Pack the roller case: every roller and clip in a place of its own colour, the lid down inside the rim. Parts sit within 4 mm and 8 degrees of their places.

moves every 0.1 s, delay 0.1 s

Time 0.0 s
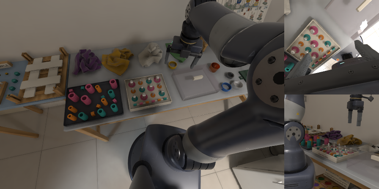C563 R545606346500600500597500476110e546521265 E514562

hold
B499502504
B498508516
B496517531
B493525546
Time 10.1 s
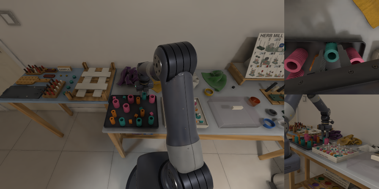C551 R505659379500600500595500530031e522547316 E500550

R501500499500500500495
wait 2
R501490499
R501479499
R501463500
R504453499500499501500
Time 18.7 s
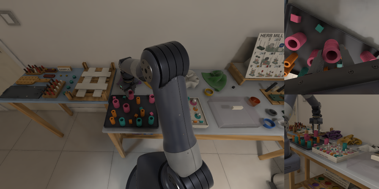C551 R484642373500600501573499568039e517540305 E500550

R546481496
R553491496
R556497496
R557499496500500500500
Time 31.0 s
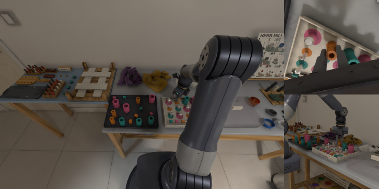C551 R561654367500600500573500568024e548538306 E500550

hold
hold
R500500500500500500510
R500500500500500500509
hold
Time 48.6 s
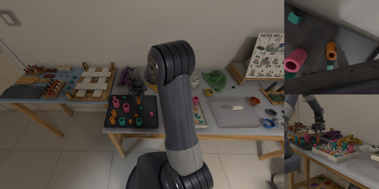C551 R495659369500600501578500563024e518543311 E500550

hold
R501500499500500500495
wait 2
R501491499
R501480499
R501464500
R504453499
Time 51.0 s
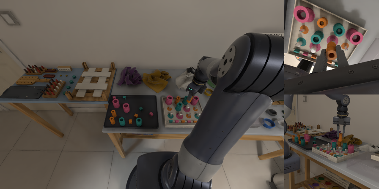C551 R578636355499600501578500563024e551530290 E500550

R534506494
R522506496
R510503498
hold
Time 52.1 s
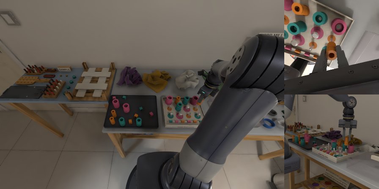C551 R588639353500600501578500563024e556532291 E500550

hold
R500508500
R501517500
R501520500
R500519500
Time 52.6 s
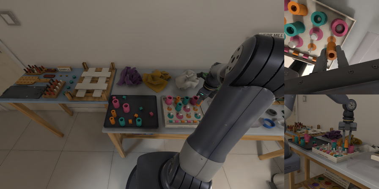C551 R588644353500600501578500563024e557533294 E500550

R500519499
R500518499500500500500
R500517499
R500513500
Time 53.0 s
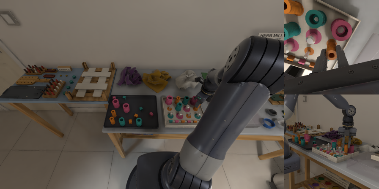C551 R588653353500600500578500563024e560536299 E500550

R500507500
hold
hold
R500500499500500500510
hold
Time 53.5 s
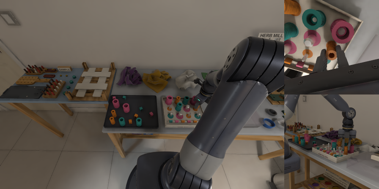C551 R588654353500600500578500563024e560537300 E500550

hold
hold
R500495500
R500486500
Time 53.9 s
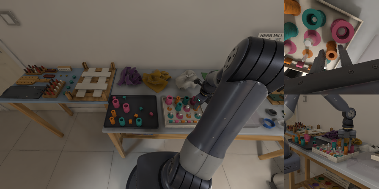C551 R588654353500600500578500563034e560536299 E500550

R495478500500500500522
R487473500
R473476500
R458485499
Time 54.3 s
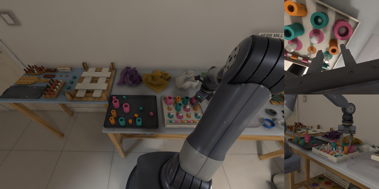C551 R585645354500600500578500563052e555532293 E500550

R448493500
R446497500
R446499500
R445500500
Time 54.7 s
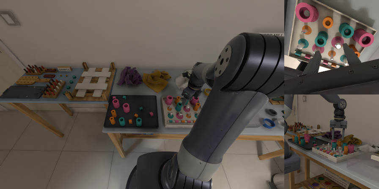C551 R563642354500600500578500563056e546530289 E500550

R445500500
R445500500
R445500500
R445500500
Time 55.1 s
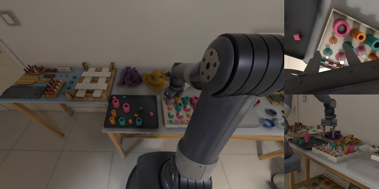C551 R539642354500600500578500563056e538529289 E500550

R445500500
R446500500
R446500501
R446500501
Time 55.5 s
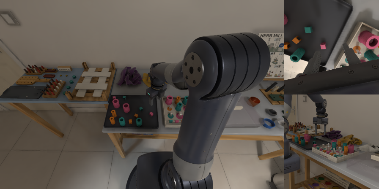C551 R515642354500600500578500563056e530530290 E500550

R445501501
R444502500
R447505500
R451508500
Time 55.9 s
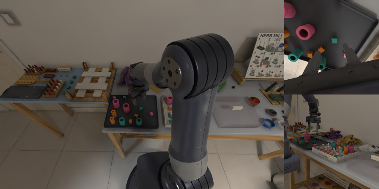C551 R491643354500600500578500563056e520534294 E500550

R461510501
R475510500
R488507500
R496503500
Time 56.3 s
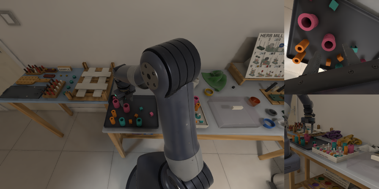C551 R476647354500600500578500563056e513537298 E500550

hold
hold
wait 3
R502499499
R503499499
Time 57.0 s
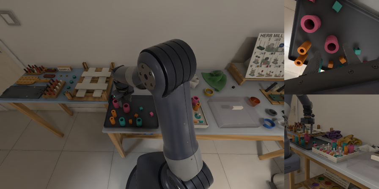C551 R476647355500600500578500563056e513537298 E500550

hold
hold
hold
R500506499
R500514499
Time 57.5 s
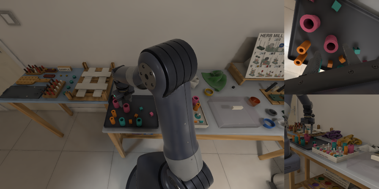C551 R476648355499600500578500563056e513538299 E500550

R501520499
R501523500
R500518500
R500511499500500500478
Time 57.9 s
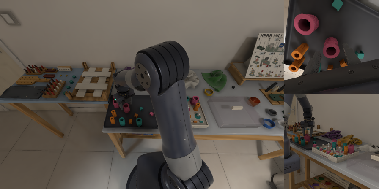C551 R476657354500600500578500563056e510541303 E500550

R501505499
hold
hold
R501500499
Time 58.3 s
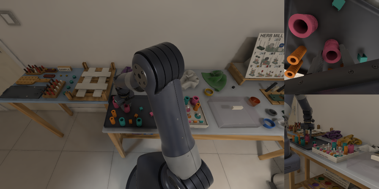C551 R476659354500600500578500563039e510542303 E500550

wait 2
R501492500
R501482500
R501466500
R503455499
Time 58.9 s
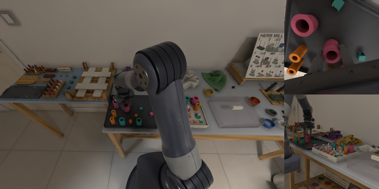C551 R476654354500600500578500563039e512539300 E500550

R514457499
R528466499
R541478499
R548488499
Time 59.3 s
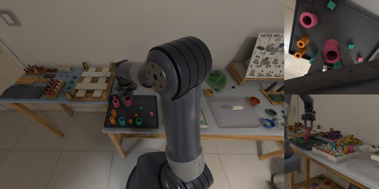C551 R484637354499600500578501563039e522532292 E500550

R552495499
R554499499
R553500499
R552500499
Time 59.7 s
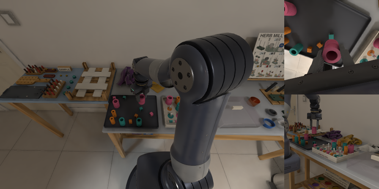C551 R506635354499600500578501563039e531529287 E500550

R553500499
R552500499
R553499499
R553499500
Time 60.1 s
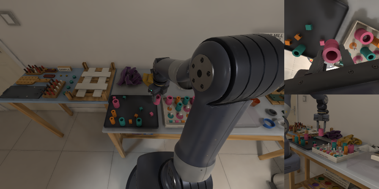C551 R528635354499600500578501563039e537528284 E500550

R553500500
R552501499
R554501499
R552502500
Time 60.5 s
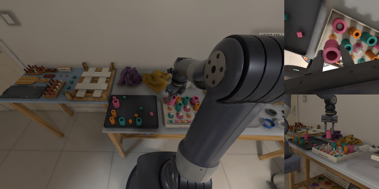C551 R551635353499600500578501563039e543528285 E500550

R549503500
R545505500
R532506500
R519505500
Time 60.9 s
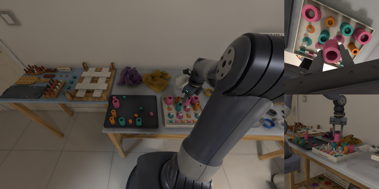C551 R571637353499600500578501563039e550530288 E500550

R508502500
hold
hold
hold
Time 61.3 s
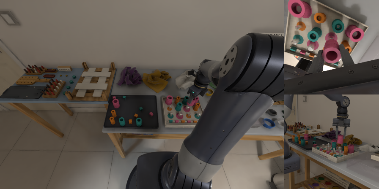C551 R575638353500600500578500563039e550530289 E500550

hold
hold
R499500499
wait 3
R500508500
R499516501
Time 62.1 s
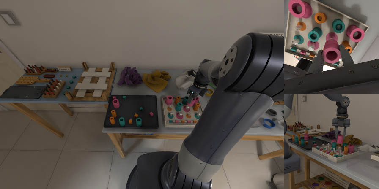C551 R574639353500600500578500563039e551530290 E500550

R499520501
R500520500
R500520499
R500518499
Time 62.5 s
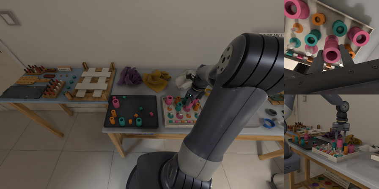C551 R574648354500600500578500563039e552533295 E500550

R500515500
R500513500
R500507499
R500502499
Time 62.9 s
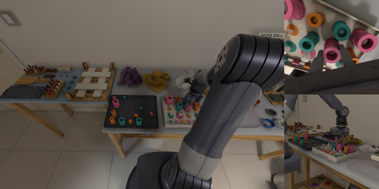C551 R574654354500600500578500563039e553535299 E500550

hold
hold
R500499500500500500510
R500499499500500500509
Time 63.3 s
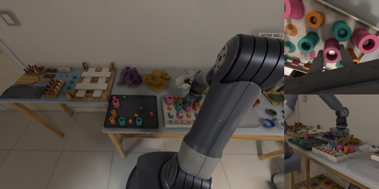C551 R574654354500600500578500563045e554535299 E500550

R500500499
hold
R500496500
R500488500
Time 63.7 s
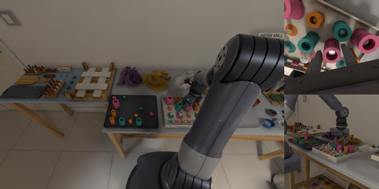C551 R574654354500600500578500563048e553534298 E500550

R497479499501500500493
R490473498
R477476497
R461484497
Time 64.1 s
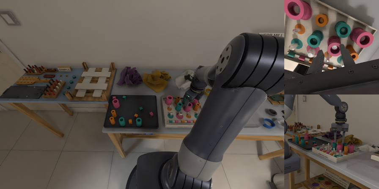C551 R569644353500600501578499563041e549531291 E500550

R451492496
R449497495
R449499495
R448500495
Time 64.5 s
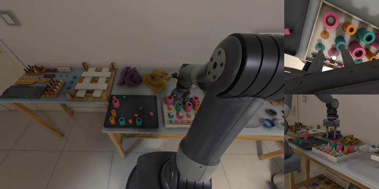C551 R548642352500600501578499563041e542529287 E500550

R447500495
R448500496
R447500496
R448500496
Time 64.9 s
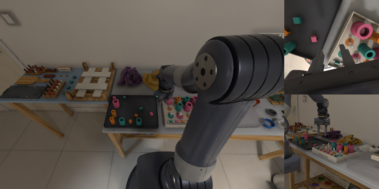C551 R525642350500600501578499563041e535528286 E500550

R449499496
R448499496
R448500495
R449500496
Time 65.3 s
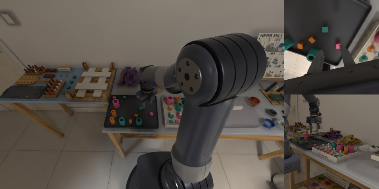C551 R502642348500600501578499563041e528530287 E500550

R449500496
R448500496
R447501496
R449503495
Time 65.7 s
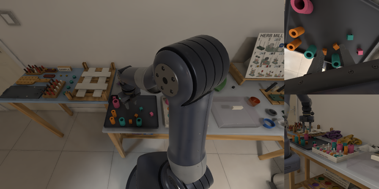C551 R479642346500600501578499563041e518533290 E500550

R451506495
R455508496
R464509497
R478509498
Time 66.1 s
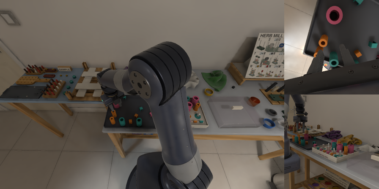C551 R460645344500600501578499563041e507538293 E500550

R490507499
R497503500
hold
hold
